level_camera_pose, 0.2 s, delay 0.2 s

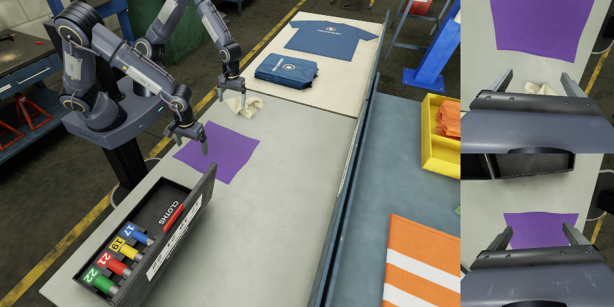R -150 687 684, 5 100 2, -89 4 46, 106. L 2 687 977, 2 100 -6, -89 4 46, 102. Base. Camera 855, -1 73 69, 100 1 0
R462672421505600502411504546106 L501672494502600494411504546102 B500500500

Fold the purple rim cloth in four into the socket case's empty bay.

R466691429501600500413501550061 L500691487500600499413501550061
